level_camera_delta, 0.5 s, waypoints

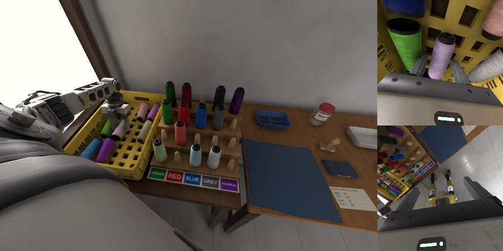R 260 14 176, 0 100 0, 83 0 -56, 110. L -333 544 474, -4 96 -29, 99 0 -13, 59. Base. Head 34 48. Camera 585, 0 74 67, 100 0 0

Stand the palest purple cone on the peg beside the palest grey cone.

R500501499 L500508500499499500474 B500500500 E495497
